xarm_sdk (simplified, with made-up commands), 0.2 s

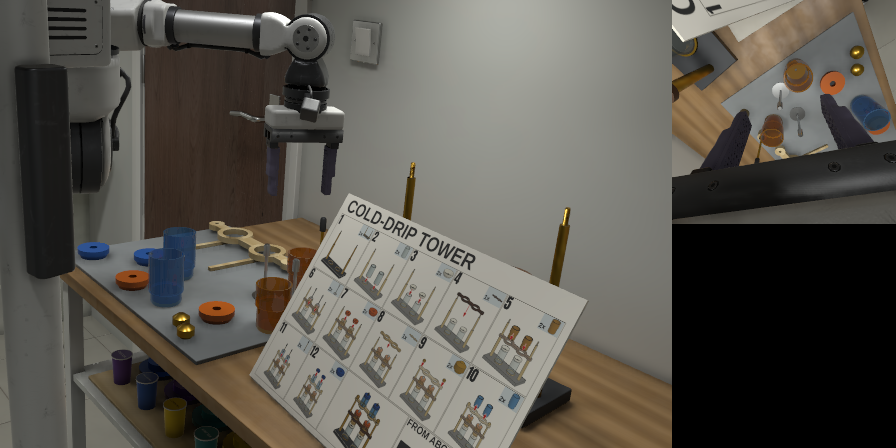R 644 -15 253, 0 0 -100, -84 55 0, 75. Base. Camera -218 -710 548, 77 56 -30, 60 -79 8
arm.set_servo_cartesian([644.0, -14.8, 253.4, -180.0, 0.1, -123.2])
arm.set_gripper_position(578)
base.move(0.0, 0.0, 0.0)

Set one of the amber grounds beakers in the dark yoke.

arm.set_servo_cartesian([634.3, 6.9, 203.4, -180.0, 0.1, -127.2])
